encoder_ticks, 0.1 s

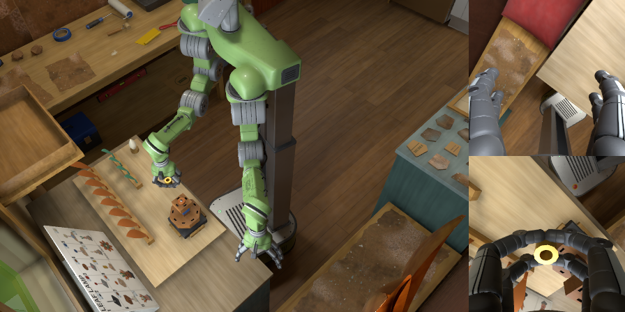R joints -40 -17 74 54 58 -145 -49, 393 68 162, 0 0 -100, -84 54 0, 0, tips 18 -8 131, 18 5 131, -18 7 131, -18 -6 132. L joints 65 -43 87 71 133 130 -152, 236 535 189, 8 19 -98, 77 -64 -5, 126, tips 18 74 147, 18 -74 147, -18 -74 147, -18 74 147. Torso joints 821. Base. Camera 502 1039 1540, -23 -56 -80, -88 46 -6
1589,1855,2896,2661,2704,400,1488,0,18,-8,131,18,5,131,-18,7,131,-18,-6,132,2790,1556,3042,2854,3564,3523,317,126,18,74,147,18,-74,147,-18,-74,147,-18,74,147,821,0,0,2048

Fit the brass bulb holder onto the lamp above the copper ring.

1537,1941,2927,2565,2744,351,1472,0,18,-3,127,18,-4,126,-18,-2,125,-18,4,125,2790,1560,3032,2859,3565,3521,318,126,18,74,147,18,-74,147,-18,-74,147,-18,74,147,824,0,0,2048
